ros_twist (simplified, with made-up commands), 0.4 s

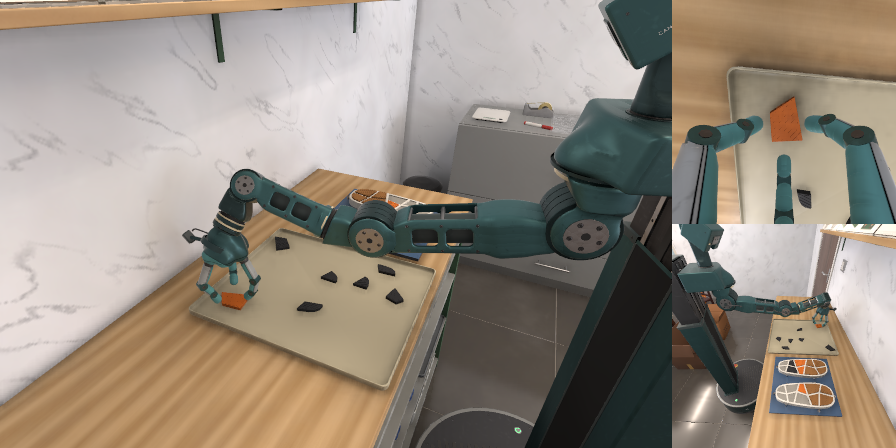R 712 -52 42, 0 0 -100, -70 -72 0, 56, tips 0 -37 152, 32 18 153, -32 18 152. Base. Camera 416 602 622, 9 -85 -51, -99 -11 1

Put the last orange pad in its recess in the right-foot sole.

twist: {linear: {x: -0.001, y: 0.000, z: -0.055}, angular: {x: 0.01, y: 0.00, z: 0.00}}
gripper: {position: 0.057}
thumb: {thumb_x: 0.000, thumb_y: 0.000, thumb_z: 0.000}
index: {index_x: 0.000, index_y: 0.000, index_z: 0.000}
middle: {middle_x: 0.000, middle_y: 0.000, middle_z: 0.000}
cmd_vel: {linear: {x: 0.000, y: 0.000}, angular: {z: 0.000}}
